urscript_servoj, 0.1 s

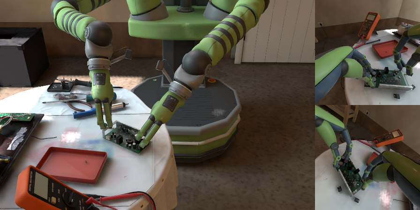R joints 40 86 81 78 -121 66 41, 805 -236 59, -4 2 -100, 100 2 -4, 11, tips 15 28 147, 23 54 144, 6 54 144. L joints 2 88 44 44 -59 27 30, 842 -127 37, -11 -49 -87, -98 21 0, 27, tips 15 -19 147, 24 -58 144, 7 -65 142. Torso joints 279. Camera 1600 -34 604, -85 -6 -52, -6 100 -2
servoj([0.7006, 1.5063, 1.4081, 1.3619, -2.1138, 1.1454, 0.7109]) # right
rq_move(231) # right
set_thumb([0.015, 0.028, 0.147]) # right
set_index([0.023, 0.054, 0.144]) # right
set_middle([0.006, 0.054, 0.144]) # right
servoj([0.0273, 1.5358, 0.7630, 0.7753, -1.0297, 0.4796, 0.5163]) # left
rq_move(196) # left
set_thumb([0.015, -0.019, 0.147]) # left
set_index([0.024, -0.058, 0.144]) # left
set_middle([0.007, -0.065, 0.142]) # left
set_torso([0.279])

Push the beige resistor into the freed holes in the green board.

servoj([0.6967, 1.5070, 1.4088, 1.3540, -2.1133, 1.1438, 0.7067]) # right
servoj([0.0292, 1.5442, 0.7626, 0.7732, -1.0311, 0.4749, 0.5111]) # left
rq_move(229) # left
set_thumb([0.017, -0.046, 0.146]) # left
set_index([0.020, -0.037, 0.135]) # left
set_middle([0.007, -0.060, 0.140]) # left
